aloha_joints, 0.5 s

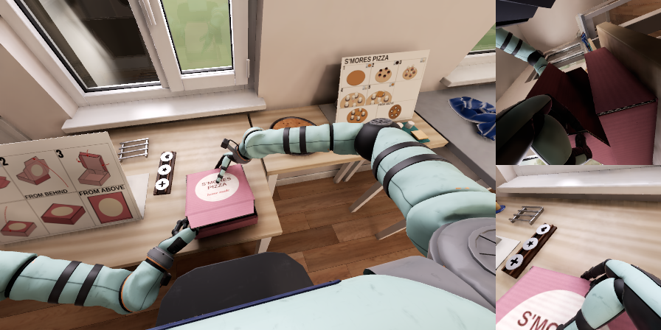R joints 64 39 -82 89 86 -41 96, 454 12 936, -39 67 -63, 86 4 -50, 61, tips 13 -11 103, 13 90 104, 6 37 63. L joints 47 54 -115 126 -49 -83 84, 315 106 950, 93 -8 -35, -6 93 -36, 0, tips 14 -29 88, 16 -42 93, 5 -38 53. Torso joints 359. Base. Head -12 52. Camera 81 -15 1481, 58 -13 -81, -21 -98 1
[0.825, 0.937, -2.005, 2.200, -0.861, -1.453, 1.461, 0.00, 0.014, -0.029, 0.088, 0.016, -0.042, 0.093, 0.005, -0.038, 0.053, 1.113, 0.673, -1.423, 1.555, 1.504, -0.711, 1.672, 0.76, 0.013, -0.011, 0.103, 0.013, 0.090, 0.104, 0.006, 0.037, 0.063, 0.359, 0.000, 0.000, 0.000, -0.209, 0.908]

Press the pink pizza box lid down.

[0.726, 0.917, -1.964, 2.253, -0.819, -1.556, 1.390, 0.05, 0.014, -0.025, 0.088, 0.015, -0.046, 0.095, 0.005, -0.038, 0.053, 1.111, 0.668, -1.425, 1.557, 1.476, -0.708, 1.690, 0.75, 0.013, -0.010, 0.103, 0.013, 0.086, 0.105, 0.005, 0.038, 0.062, 0.359, 0.000, 0.000, 0.000, -0.209, 0.909]
